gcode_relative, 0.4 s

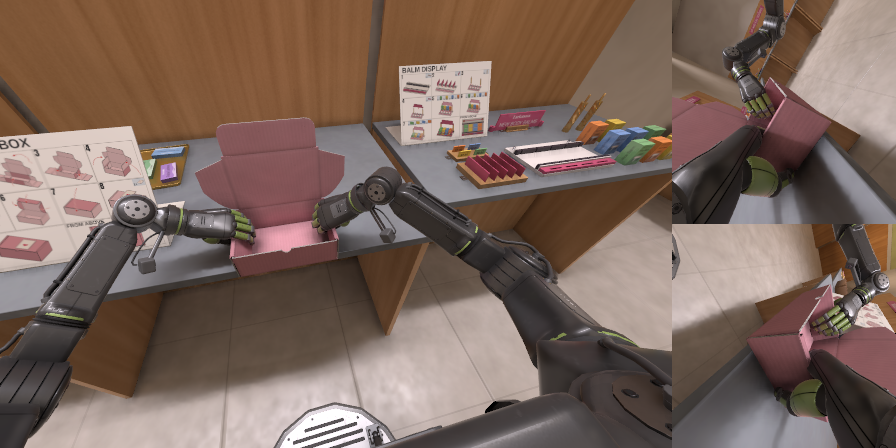R 559 -117 871, 53 -6 -84, -7 99 -11, 3, tips 20 50 122, 20 68 124, 3 67 124, -13 65 121, -28 67 109. L 559 137 872, 32 -25 -91, 15 97 -21, 21, tips 17 -44 123, 22 -81 125, 4 -78 125, -13 -76 122, -27 -75 109. Base. Camera 100 -18 1356, 68 -16 -71, -23 -97 0

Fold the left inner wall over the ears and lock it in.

T1 G91 G1 X0.2 Y-0.5 Z-0.1 A0.0 B0.0 C0.0 S0.4
T2 G91 G1 X-4.5 Y-0.6 Z-0.8 A2.4 B6.8 C0.9 S6.1
